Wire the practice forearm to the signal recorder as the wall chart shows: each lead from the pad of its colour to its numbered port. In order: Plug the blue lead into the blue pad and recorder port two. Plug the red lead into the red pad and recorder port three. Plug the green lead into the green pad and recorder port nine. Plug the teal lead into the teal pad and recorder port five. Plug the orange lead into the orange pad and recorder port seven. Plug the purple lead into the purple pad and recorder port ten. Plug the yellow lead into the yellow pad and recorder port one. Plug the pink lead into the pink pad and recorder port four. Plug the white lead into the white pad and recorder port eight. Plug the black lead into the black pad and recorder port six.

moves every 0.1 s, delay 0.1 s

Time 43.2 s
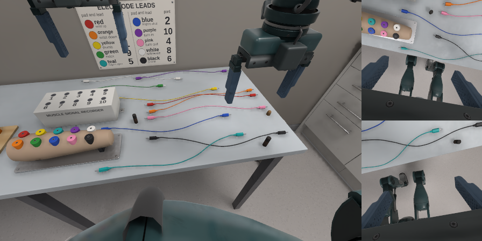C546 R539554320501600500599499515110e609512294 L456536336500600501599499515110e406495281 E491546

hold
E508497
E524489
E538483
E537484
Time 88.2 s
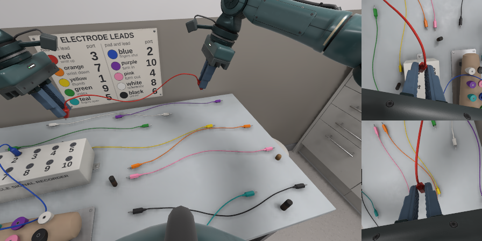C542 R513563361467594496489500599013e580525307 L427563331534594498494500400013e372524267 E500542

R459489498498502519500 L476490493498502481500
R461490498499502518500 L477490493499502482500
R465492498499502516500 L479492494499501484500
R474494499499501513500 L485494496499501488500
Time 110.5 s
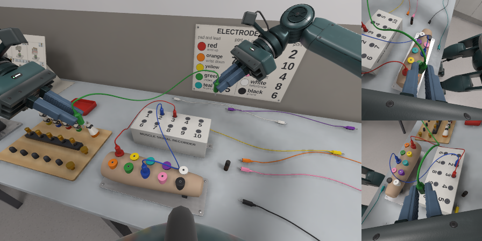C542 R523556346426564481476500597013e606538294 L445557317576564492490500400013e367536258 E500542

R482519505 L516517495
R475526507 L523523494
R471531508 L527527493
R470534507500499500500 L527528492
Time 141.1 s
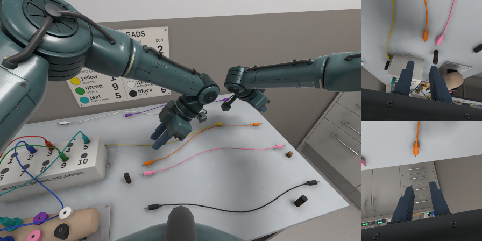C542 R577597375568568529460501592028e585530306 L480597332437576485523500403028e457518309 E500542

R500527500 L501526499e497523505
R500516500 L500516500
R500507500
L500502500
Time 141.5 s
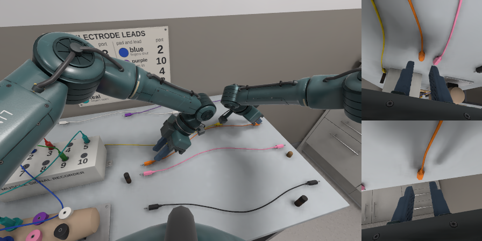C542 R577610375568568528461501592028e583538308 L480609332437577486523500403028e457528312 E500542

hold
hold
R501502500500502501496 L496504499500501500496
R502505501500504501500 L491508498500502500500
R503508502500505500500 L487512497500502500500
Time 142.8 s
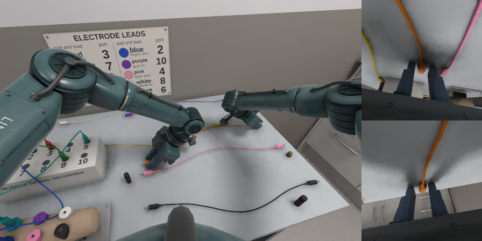C542 R581617377569568523468500595024e580544309 L473618330437576488519500402023e451534313 E500542

hold
hold
hold
hold
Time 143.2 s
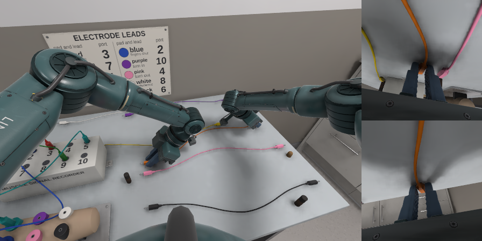C542 R581617377569568523469499595013e580544309 L473618331436576488519500402013e451534313 E500542

hold
R499495499 L500497499
R498488499 L501490499
R496476499500500501500 L501477501500500499500
R492468498499501503500 L499469501501500497500
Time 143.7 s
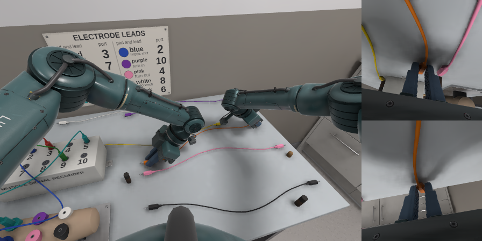C542 R581615377569568523468499595013e581542308 L473616330437576488518500402013e450532313 E500542

R485463498498502507500e503476498 L493463502502500493500e476468496
R477460497496503511500 L487460502502500489500e463463492
R472458496495504514500 L482458502502501485500
R469458496495505516500 L479457502502501484500
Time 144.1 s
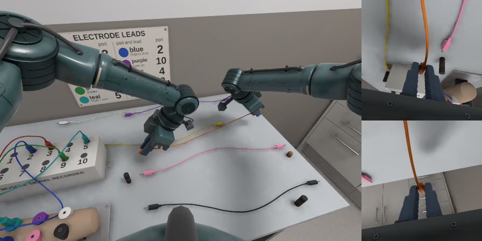C542 R574599375562576519471499596013e582532307 L470600331445583490518500402013e439519311 E500542

R468457495496505517500 L478456502502501483500
R467457495496505517500 L478457501503501482500e446480473
R468461495496505517500 L478461501503501483500e448486470
R466466495496505518500 L478466502502501482500e451495470
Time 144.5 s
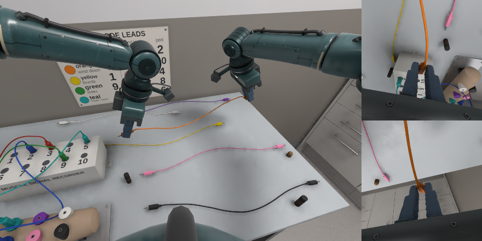C542 R560580373542590510478499598013e582525307 L461581332469595495516500401013e414508302 E500542

R466475496496505518500 L478476502502501482500
R467483495497505518500 L478484502502501482500
R466489495497505519500 L477489502502501482500
R466491495497505519500 L477491501502501482500
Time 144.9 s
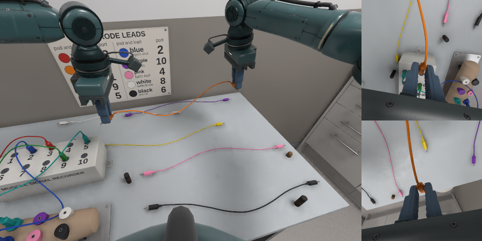C542 R545569371517599503486500599013e579522307 L451570333496600499514500401013e393509289 E500542

R466492495498505518500e500501500 L478492502503501482500
R466491495499505518500 L478492502503501482500
R466491495499505519500 L477492502502501482500
R467491495499505519500 L477492502501501481500
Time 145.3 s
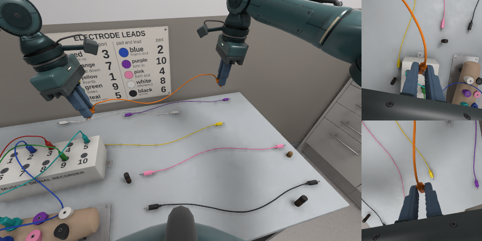C542 R530565369489599500493500600013e579523307 L441565333524597503512500401013e378518276 E500542

R467492495499505519500 L478492502502501481500
R466491495499505519500 L478492501502501482500
R466491494500505519500e509510499 L478492501502501482500
R467491495501505518500e509508498 L478492502501501482500
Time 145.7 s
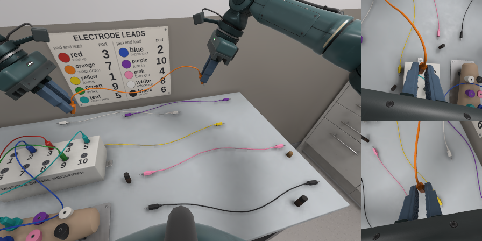C542 R514561366461592500501500600013e581527307 L430562334550586505510500400013e371527265 E500542

R468491495501505518500 L478492502501501482500
R470492495501504517500 L480493502501501483500
R477494496501503513500 L485495502502501487500
R486496498500502509500 L490497501501500492500
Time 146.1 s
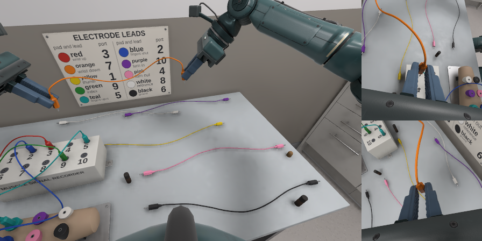C542 R500557364438578505508500600013e585532307 L421558335572570505508499400013e368532260 E500542

R493498499 L495498500500500496500
hold
hold
hold
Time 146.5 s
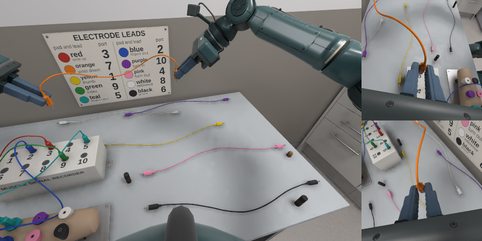C542 R496556363432573506510501600013e585534307 L418557335577564506507500400013e368533259 E500542

hold
hold
hold
B499501503
B496503513
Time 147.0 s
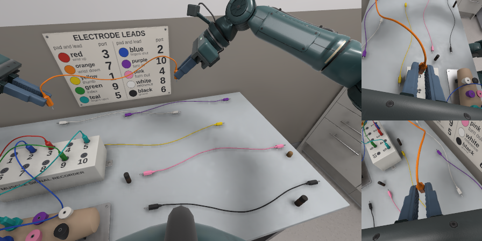C542 R496556363432573506510501600013e585534307 L418557335577564505507500400013e368533259 E500542

B492505528
B488507543
B485508554
B483509563
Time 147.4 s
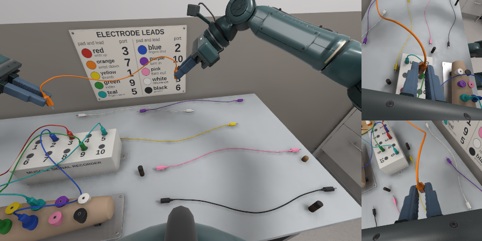C542 R496556363432573506510501600013e587534305 L418557335577564505507499400013e369533262 E500542

B481510568
B480511571
B480511571
B481511567
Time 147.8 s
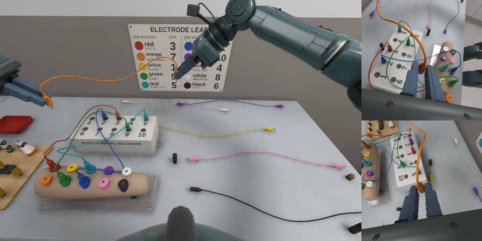C542 R496556363432573506510501600013e588534305 L418557335577564506508500400013e370533263 E500542

B483509559
B486508551
B490506540
B494504525
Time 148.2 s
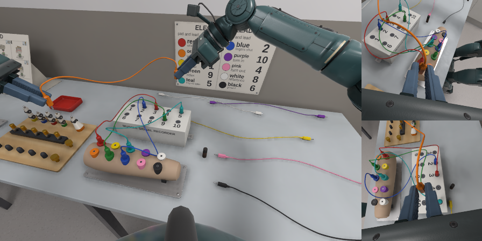C542 R496556363432573506510501600013e587534306 L418557335577564506508500400013e369533261 E500542

B497502511
hold
hold
hold
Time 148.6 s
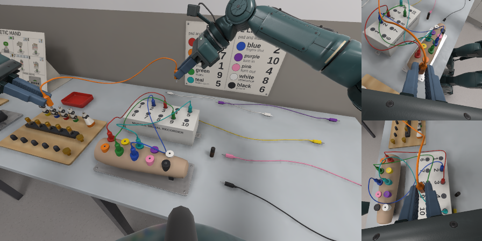C542 R496556363432573506510501600013e585534307 L418557335577564505507500400013e368533259 E500542

hold
L500500500
Le500496498
hold
hold
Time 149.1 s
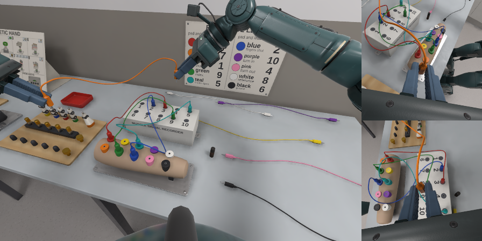C542 R496556363432573506510501600013e585534307 L418557335577564505508499400013e368532259 E500542

hold
R495504502 L506504499
R488510504 L513508497
R479519507 L522515495
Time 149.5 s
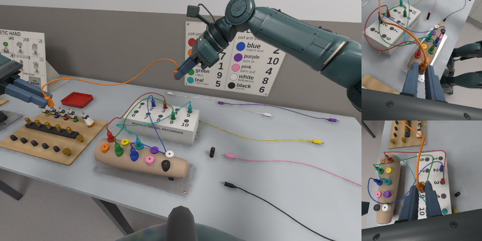C542 R495557363432573506510501600013e584534307 L419558335577564505507500400013e368532259 E500542

R471526509 L531521492
R466531511501501500500 L537524491
R466532511 L538525491
R469533510 L535527491500501500500
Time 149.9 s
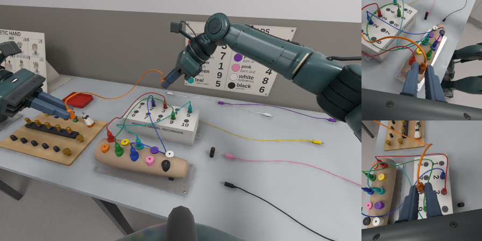C542 R484567367432573506510500600013e574539310 L432566332577564505508499400013e367534258 E500542

R474532508500501500500e474512502 L529527493
R483530505e482510501 L519526496e502500506
R492526503 L509524497
R497518501 L503517499
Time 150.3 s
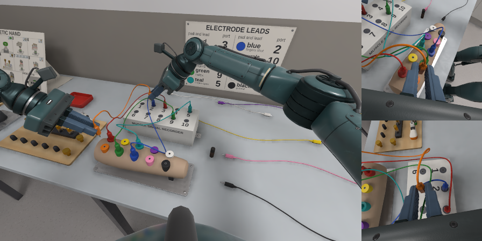C542 R472581371432573507510500599013e562545312 L444578329577564505507499400013e368535260 E500542

R499512500 L501512500
R500506500 L500505500
R501502500 L500502500
hold
